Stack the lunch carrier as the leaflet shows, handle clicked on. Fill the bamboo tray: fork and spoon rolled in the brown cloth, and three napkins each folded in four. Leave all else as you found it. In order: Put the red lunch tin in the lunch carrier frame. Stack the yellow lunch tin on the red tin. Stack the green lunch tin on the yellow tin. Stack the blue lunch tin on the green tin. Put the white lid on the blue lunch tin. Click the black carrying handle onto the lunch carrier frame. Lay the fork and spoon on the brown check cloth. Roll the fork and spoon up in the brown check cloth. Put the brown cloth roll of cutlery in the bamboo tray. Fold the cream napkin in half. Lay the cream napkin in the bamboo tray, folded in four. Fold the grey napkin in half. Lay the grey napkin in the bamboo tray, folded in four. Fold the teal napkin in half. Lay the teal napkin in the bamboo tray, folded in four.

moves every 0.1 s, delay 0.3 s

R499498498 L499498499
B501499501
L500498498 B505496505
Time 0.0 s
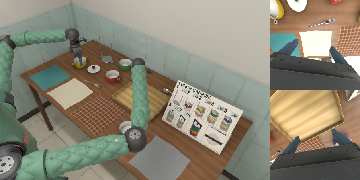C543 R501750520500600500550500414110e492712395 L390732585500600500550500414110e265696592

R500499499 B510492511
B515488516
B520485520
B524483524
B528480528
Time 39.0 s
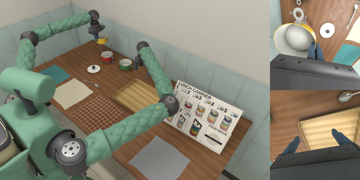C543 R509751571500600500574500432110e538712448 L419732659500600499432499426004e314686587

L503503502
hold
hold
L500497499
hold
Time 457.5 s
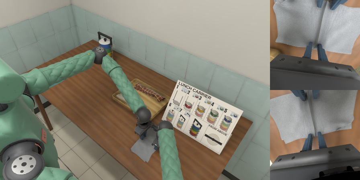C543 R527789434487599509561501580016e520711306 L507789453501600500433501426016e434695548

R499502500499500499496 L499502501501500500496
hold
R499501501500500500497 L499502501500500500497
hold
R499502500500500500497 L499501501500500499497
hold
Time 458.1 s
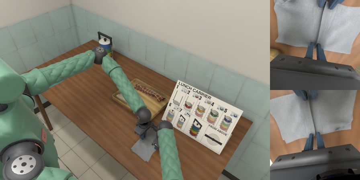C543 R527789434487599509561501580010e520711306 L507789453500600501433501426010e434695548

R498501500500500499497 L499502501500500500497
hold
hold
hold
hold
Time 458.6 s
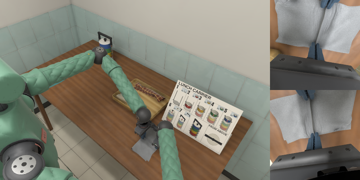C543 R527789434487599509561501580002e520711306 L507789453501600500433501426004e434695548

R499502501500500500506 L499502501501500500506
hold
R498502500
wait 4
R498500500 L499499501
R498498500 L499497501
R498494501 L499494501
R498490501500500499500 L498490501
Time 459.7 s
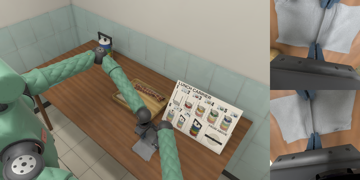C543 R527789434487599509561500579002e520711306 L507789453501600501433501426004e434695548

R498486501 L498487501499499500506
R498486500500501499500 L498486500
R499487500 L498487500
R499489500500501499500 L498489500
R499492501 L499492500
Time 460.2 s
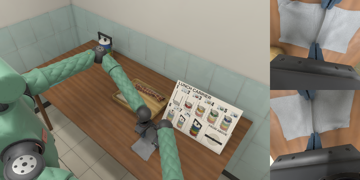C543 R527786434488599509561500580002e520709305 L507786453501600500433501426002e433693549

R499494501 L499494500
hold
R499497500 L499497501
hold
hold
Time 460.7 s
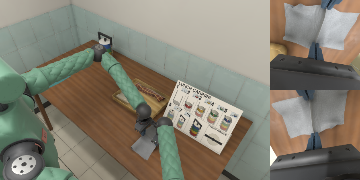C543 R527781434489599510562499579002e520708305 L507781453500600500433500425002e433691550

L499499500
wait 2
R499496501 L498495500
R498492501499500499500 L498492500
R498487500 L499488501e502496498
R499484500500501500500e501499505 L499485501e502493498
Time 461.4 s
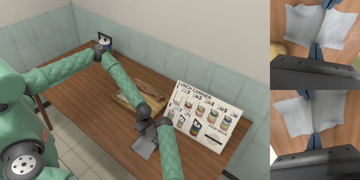C543 R527781434489599510562499579002e520707305 L507780453500600500433500425002e433691550

R499481500500501500500e502493503 L498481500
R498480500499501499500 L498479500
R498476502499501499500 L499476501
R498477502499501500500 L498477501
R499477502499502500500 L498478502
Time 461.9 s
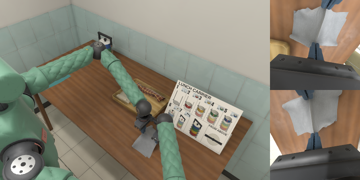C543 R527773434490599509563499578002e520704304 L507773453500600500433500425002e432687550

R498476503 L499477503e498491502
R497478504499501499500 L498478504499500500500e498491501
R498478505499501499500 L498478505
R498479506499501499500 L497479506499500499500
R499477507499502499500e504489512 L498477506
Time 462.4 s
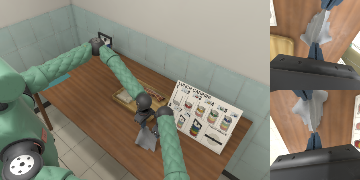C543 R527760436491599508565500576002e522697306 L507760454501600500433500425002e430679552

R498481506 L498481506499500499500
R498483505499501499500 L498484505
R498488503 L498488503
R499490503 L499491502500500499500
L499494501
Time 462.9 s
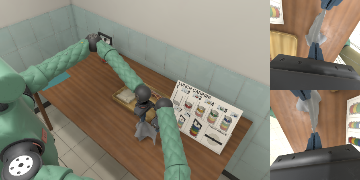C543 R526750438493600506567500575002e523692309 L506750457502600498433500425002e426675555

hold
hold
hold
hold
hold
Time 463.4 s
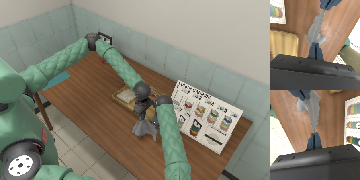C543 R526748439493600506567500575002e523692310 L506748457503600498433500425002e425674555

hold
hold
hold
hold
hold
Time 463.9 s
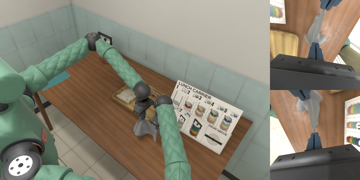C543 R526748439493600506567500575002e523692310 L506748458503600498433500425002e425674555

hold
hold
hold
hold
hold
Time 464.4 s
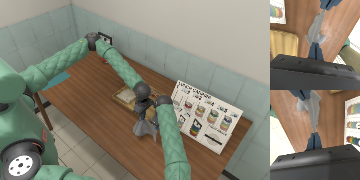C543 R526748439493600506567500575002e523692310 L506748458503600498433500425002e425674555

hold
hold
R498498500500500500523
hold
hold
hold
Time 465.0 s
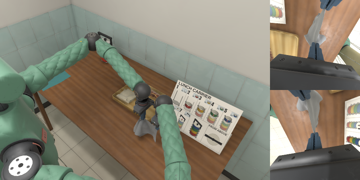C543 R526748439493600506567500575002e523692310 L506748457503600498433500425002e425674555

hold
hold
hold
R501497499501501501503 L499497501
R503496497502501502507 L499495500
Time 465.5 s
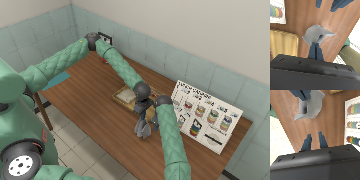C543 R526748439493600506567500575025e523692310 L506748457503600498433500425002e425674555

R504496494503501503500 L499494500
R505495493504501504514 L500493500
R507494491505502506500 L501491500500500501500
R508494490505502507515 L501489499
R507496492506502507500 L500489499e505496495
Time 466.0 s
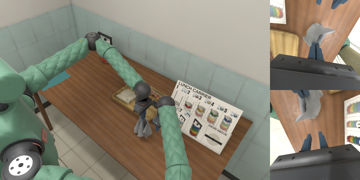C543 R528747438490599509568500574025e522692307 L506747457503600498433500425002e425673555

R505498494507502506500 L500489499501500500500
R502501495508503506500 L501489499
R501502496508503506500 L502490499
R502502497508502505500 L503489499
R502503497507502505500 L502489498
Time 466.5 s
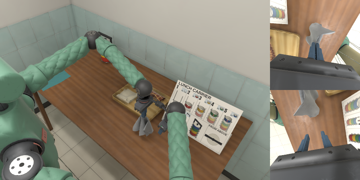C543 R532746433479596520570501571040e519696298 L507742457502600499433500425002e426670554

R502502496507503506500 L502489498
R501502496508503506500 L502490498500500501500
R502502496508502506500 L502490498
R502501496507502506500e496510494 L502490498
R501501496507503506500e496508494 L502489498
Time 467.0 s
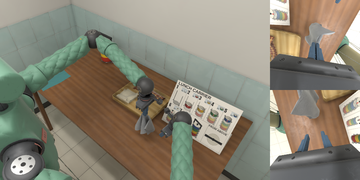C543 R534748430469588536574498567040e515703288 L509736456501600499433500425002e428667552

R501502496508503505500 L502489498
R502502496508502505500 L502489498
R502501496508502506500 L503489498
R502501496508503506500 L503489498
R502502496507503506500 L502490498
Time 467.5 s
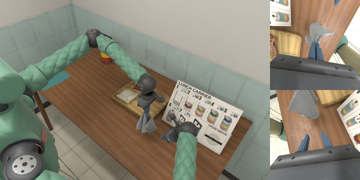C543 R535750428462578550577497563040e511707282 L511731454501600499433500425002e429665551

R502501496508503506500 L502490498e506496493
R502501496508502506500 L502490499e506496493
R502501495508502505500 L502489498
R502501496507503505500 L502489498
R502501496507503506500 L502490498501500500500
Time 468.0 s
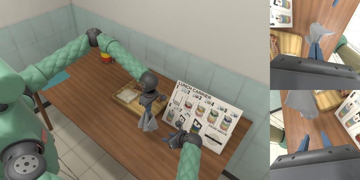C543 R537751425457565562581497559040e507713276 L513726453501600499433500426002e430662549

R502500496508502506500 L502490498
R502501496508502506500 L502490498
R503501496507503506500e497510500 L502490499
R503502495507503505500 L502489499
R502500495508502505500 L502489498
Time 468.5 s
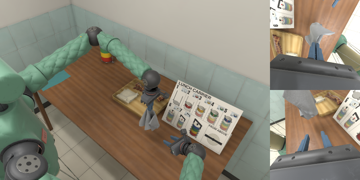C543 R539752423453550573583498555040e503719272 L515721452501600500433500426002e432659547

R501500496507502505500 L502491498
R502500497505502504500 L501492499
R501500498504501503500 L500493499
R500499499503501503500 L500495499
L500497500
